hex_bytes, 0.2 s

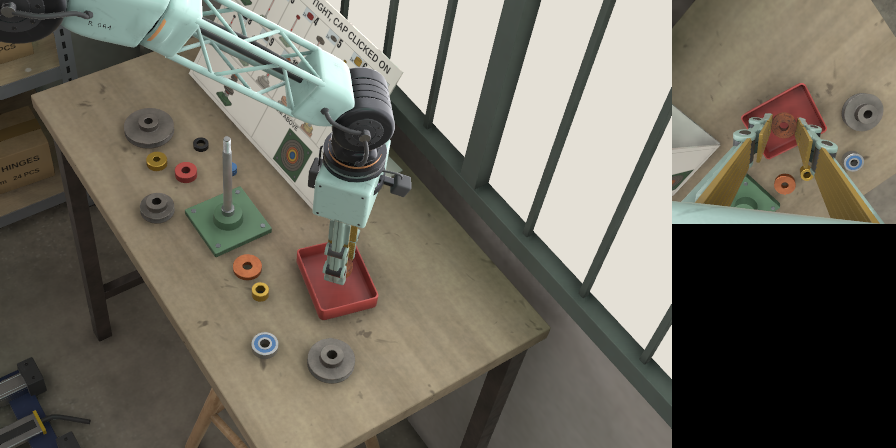R 103 1311 979, 0 100 0, -29 0 -96, 41. Camera 1379, 6 78 62, 100 -7 0

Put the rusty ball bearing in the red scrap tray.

801804877800800800D27
